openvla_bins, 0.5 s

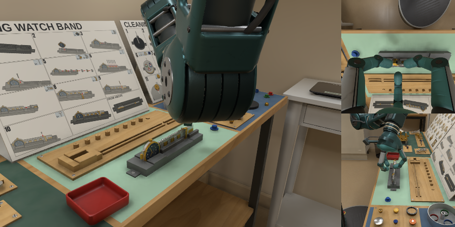R 41 18 618, -3 94 35, -92 11 -38, 27, tips 0 -22 137, 19 11 137, -18 11 136. Base. Camera 295, 3 -94 -35

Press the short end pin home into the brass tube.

127 138 132 128 128 128 25 128 132 128 123 125 127 133 125 127 128 128 128
